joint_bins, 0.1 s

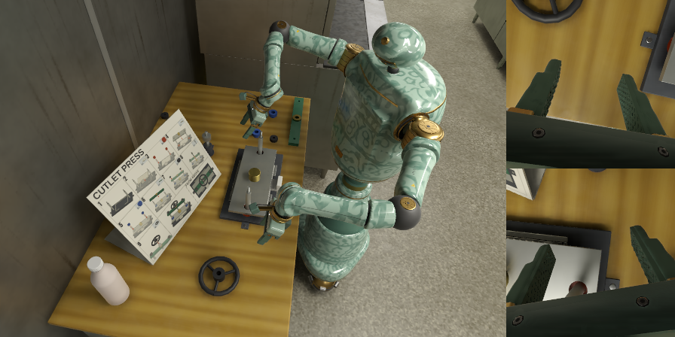R joints 109 38 -117 114 -139 79 70, 507 -182 1100, 48 -7 -87, -14 -99 0, 77. L joints 91 52 -89 82 -117 82 -18, 586 319 1119, 32 -14 -94, -42 -91 -1, 58. Torso joints 443. Base. Camera 794 820 2051, -21 -62 -76, -96 28 3

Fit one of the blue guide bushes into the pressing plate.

129 142 122 129 130 116 119 185 129 128 128 128 128 129 128 135 127 128 128 128
